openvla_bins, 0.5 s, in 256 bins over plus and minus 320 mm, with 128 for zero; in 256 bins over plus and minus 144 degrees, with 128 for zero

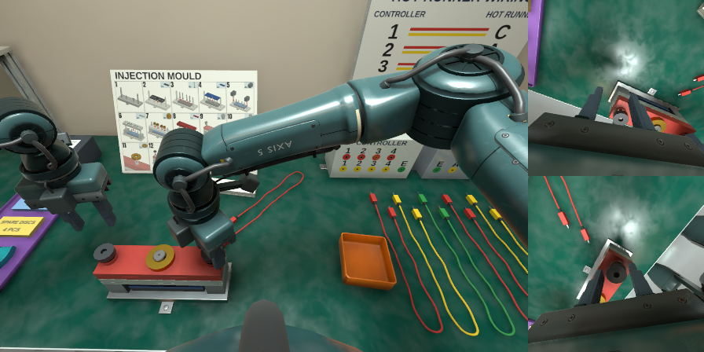R -96 133 442, 0 73 68, 68 50 -54, 44. L -322 85 472, -1 73 68, 98 -13 15, 46. Base. Head 0 43. Camera 527, 0 -73 -68

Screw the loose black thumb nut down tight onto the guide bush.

128 128 128 128 88 90 102 128 128 128 128 128 128 108 128 128 128 128 128
